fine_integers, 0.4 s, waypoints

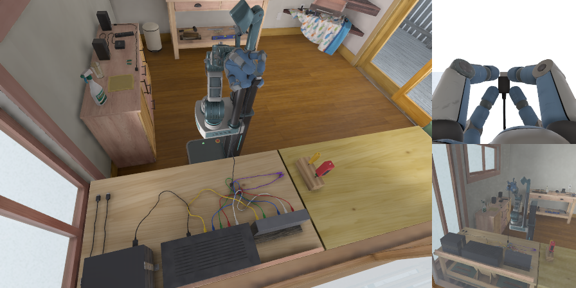R 90 533 750, -1 94 35, 70 26 -66, 29, tips 0 -23 156, 20 0 155, 0 25 157, -25 0 157. Base. Camera 324 962 1083, -19 -54 -82, -97 23 7
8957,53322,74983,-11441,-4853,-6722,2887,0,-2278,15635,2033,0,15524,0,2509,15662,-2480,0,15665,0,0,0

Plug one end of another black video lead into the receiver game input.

8962,53321,74990,-11440,-4853,-6721,1386,0,-2258,15640,2040,0,15557,0,2113,15524,-2102,0,15531,1730,2,23
